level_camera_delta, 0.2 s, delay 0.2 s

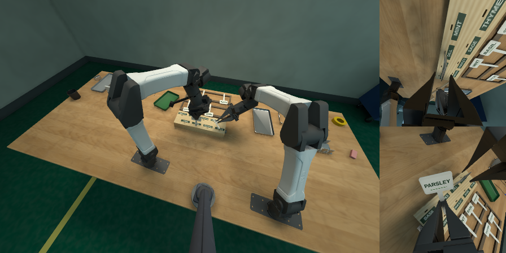R 149 517 410, -75 66 -6, -53 -54 65, 9. L 36 506 436, 40 91 -11, 28 -1 96, 32. Camera 636, 0 81 59, 100 0 0

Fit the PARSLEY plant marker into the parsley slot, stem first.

R500500500500500500497 L509473484523515497500
